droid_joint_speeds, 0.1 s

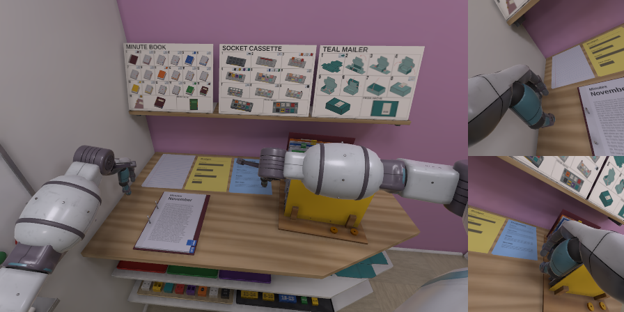R joints 62 69 -66 118 25 -86 103, 642 -432 192, 21 -5 -98, 63 -76 17, 14, tips 22 41 153, 34 75 154, 9 75 154. L joints 60 14 -37 72 25 -69 19, 896 64 157, 6 -2 -100, -98 20 -6, 52, tips 21 -22 153, 30 -94 154, 6 -95 154. Torso joints 556. Base. Head -26 34. Camera 125 -39 735, 75 -36 -56, -44 -90 0

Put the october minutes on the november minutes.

[-0.08, 0.36, -0.08, 0.20, -0.42, 0.34, -0.37, 0.87, 0.000, 0.000, 0.000, 0.000, 0.000, 0.000, 0.000, 0.000, 0.000, 0.00, 0.00, 0.00, 0.00, 0.00, 0.00, 0.00, 0.56, 0.000, 0.000, 0.000, 0.000, 0.000, 0.000, 0.000, 0.000, 0.000, 0.000, 0.000, 0.000, 0.00, 0.00, 0.00]
